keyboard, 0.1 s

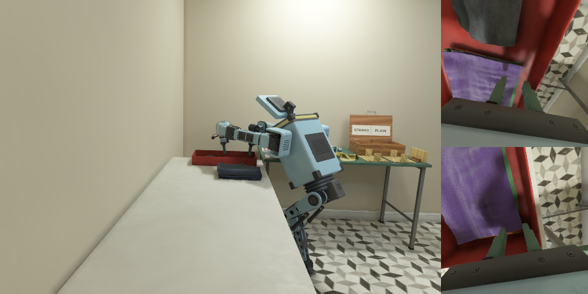R 252 528 2549, -13 99 -2, 5 2 100, 34. L 48 527 2559, 13 99 -4, 4 4 100, 34. Base. Camera 597, 0 19 98, 100 -3 0

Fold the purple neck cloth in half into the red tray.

R> r17 s1 L> a1 r17 s1 i1
